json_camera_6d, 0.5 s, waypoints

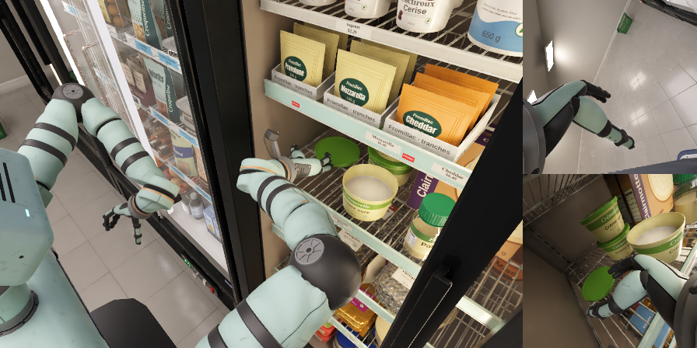R 120 -53 813, 18 -44 88, 96 29 -5, 67, tips 13 0 104, 17 79 105, 3 79 105. L -358 154 872, -25 87 42, 89 38 -26, 80, tips 13 7 104, 17 -86 105, 3 -85 105. Camera 1660, -5 -72 -69
{"right": {"position": [0.120, -0.053, 0.813], "rotation": [0.235, -0.847, -0.476, 0.955, 0.292, -0.048], "gripper": 0.067, "thumb": [0.013, 0.000, 0.104], "index": [0.017, 0.079, 0.105], "middle": [0.003, 0.079, 0.105]}, "left": {"position": [-0.358, 0.154, 0.872], "rotation": [0.383, -0.311, 0.870, 0.888, 0.382, -0.255], "gripper": 0.080, "thumb": [0.013, 0.007, 0.104], "index": [0.017, -0.086, 0.105], "middle": [0.003, -0.085, 0.105]}}

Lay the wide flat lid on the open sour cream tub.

{"right": {"position": [0.121, -0.053, 0.814], "rotation": [0.240, -0.847, -0.473, 0.954, 0.296, -0.046], "gripper": 0.067, "thumb": [0.013, 0.000, 0.104], "index": [0.017, 0.080, 0.105], "middle": [0.003, 0.080, 0.105]}, "left": {"position": [-0.357, 0.167, 0.885], "rotation": [0.382, -0.312, 0.870, 0.889, 0.381, -0.254], "gripper": 0.080, "thumb": [0.013, 0.007, 0.104], "index": [0.017, -0.086, 0.106], "middle": [0.003, -0.085, 0.105]}}
